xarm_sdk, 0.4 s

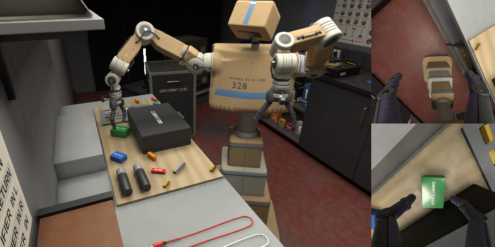R 195 -663 83, 0 0 -100, -98 17 0, 72, tips 0 -45 146, 0 44 146. L 405 59 228, 0 0 -100, 0 -100 0, 126, tips 0 75 146, 0 -74 147. Base. Camera 1357 -148 686, -89 -13 -45, -14 99 -1
right.set_servo_cartesian([195.1, -663.2, 83.0, 179.9, 0.0, -100.0])
right.set_gripper_position(486)
right.move_thumb(0.0, -44.9, 146.4)
right.move_index(0.0, 43.9, 146.4)
left.set_servo_cartesian([405.2, 59.2, 228.3, -179.9, 0.1, 0.0])
left.set_gripper_position(850)
left.move_thumb(0.0, 74.6, 146.0)
left.move_index(0.0, -74.0, 146.6)
base.move(0.0, 0.0, 0.0)

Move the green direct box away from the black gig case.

right.set_servo_cartesian([195.3, -662.5, 55.0, 180.0, -0.1, -100.0])
right.set_gripper_position(492)
right.move_thumb(0.0, -45.0, 146.4)
right.move_index(0.0, 44.6, 146.9)
left.set_servo_cartesian([405.4, 58.8, 228.2, -179.9, 0.1, -0.1])
base.move(-0.1, -0.3, 0.0)
